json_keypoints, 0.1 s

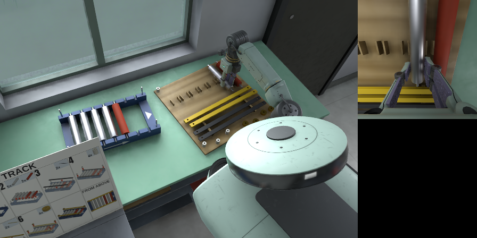R 637 -407 38, 0 0 -100, -6 -100 0, 31. Base. Camera 34 403 1083, 44 -39 -81, -60 -79 5
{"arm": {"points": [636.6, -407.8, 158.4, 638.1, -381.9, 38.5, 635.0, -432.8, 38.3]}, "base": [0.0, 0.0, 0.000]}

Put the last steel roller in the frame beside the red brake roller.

{"arm": {"points": [636.3, -407.7, 184.4, 637.8, -386.2, 64.4, 635.2, -428.4, 64.3]}, "base": [-0.3, -0.2, 0.000]}
